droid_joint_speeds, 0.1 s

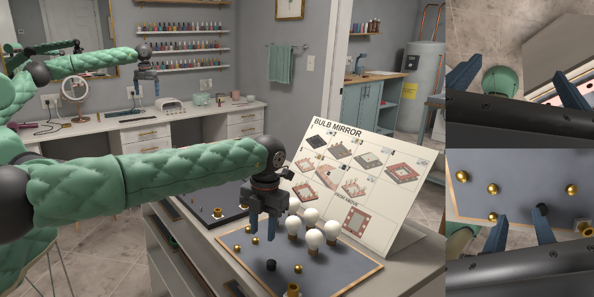R joints 65 145 -73 109 110 -85 -17, 97 -893 83, 0 1 -100, -29 -96 -1, 38. L joints 117 9 -100 63 -64 98 -127, 884 -82 249, 0 0 -100, 0 -100 0, 110. Torso joints 488. Base. Camera -561 -1033 552, 88 32 -35, 34 -94 -2

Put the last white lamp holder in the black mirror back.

[0.06, 0.05, -0.15, -0.40, 0.01, -0.06, -0.30, 0.63, 0.00, 0.00, 0.00, 0.00, 0.00, 0.00, 0.00, 0.00, 0.000, 0.000, 0.000, 0.00]
